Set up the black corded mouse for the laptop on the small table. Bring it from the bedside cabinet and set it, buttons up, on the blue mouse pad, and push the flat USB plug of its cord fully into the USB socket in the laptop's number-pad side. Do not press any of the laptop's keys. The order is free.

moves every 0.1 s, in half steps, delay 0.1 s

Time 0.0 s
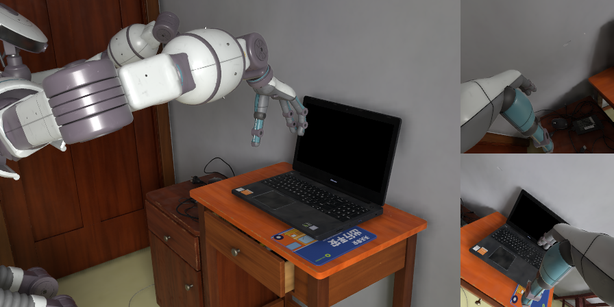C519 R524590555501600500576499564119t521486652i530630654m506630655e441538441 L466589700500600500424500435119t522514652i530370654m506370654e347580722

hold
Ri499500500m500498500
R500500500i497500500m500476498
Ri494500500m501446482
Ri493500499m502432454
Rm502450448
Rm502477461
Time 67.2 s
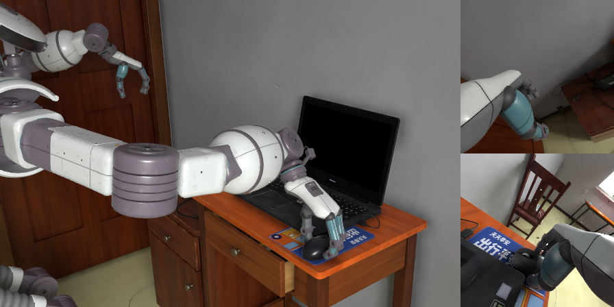C519 R547649518500600500561500420057t522517653i530595655m506594655e458576450 L396598733500600500424500435073t522489653i530395654m506395654e264575726

R500472500t500492500i500508500m500510500
R500454500t499494500i500507500
R501440496t499497500
R507430482
R511428463500498502500t500501500
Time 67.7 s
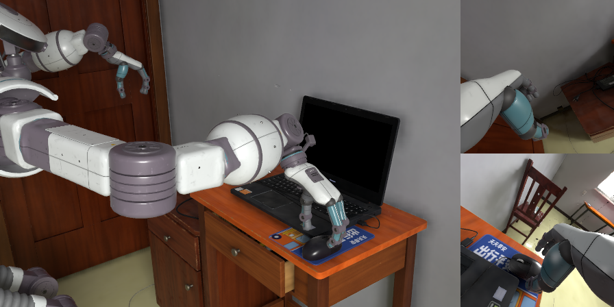C519 R547638517500600500561500420073t522511653i530603655m505604655e457575449 L396598733500600500424500436073t522489653i530395654m506395654e264575726

R517430441
R522434426500500500500
R521442424
R519450435
R515464452
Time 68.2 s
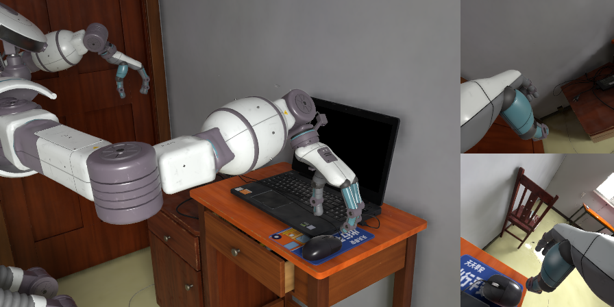C519 R552620499500600501561501421072t522512653i530604655m505604655e450573442 L396598733500600500424500435073t522489653i530395654m506395654e264575726

R510476467
R505488485
hold
R500500500
hold
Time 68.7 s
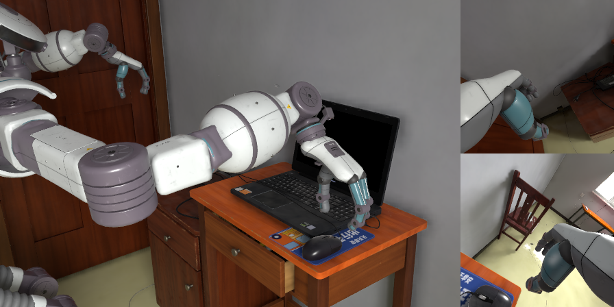C519 R554617495500600500561500421072t522512653i530604655m505604655e449573441 L396598733500600500424500436073t522489653i530395654m506395654e264575726

hold
hold
hold
hold
hold
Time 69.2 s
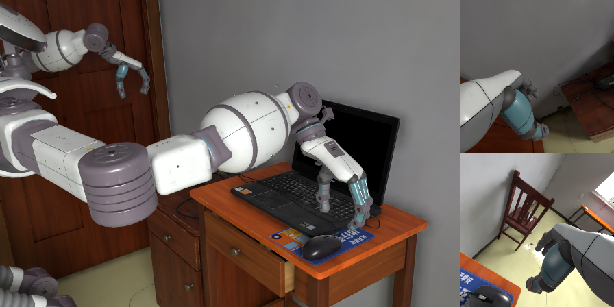C519 R554617495500600500561500421072t522512653i530604655m505604655e449573441 L396598733500600500424500436073t522489653i530395654m506395654e264575726

done
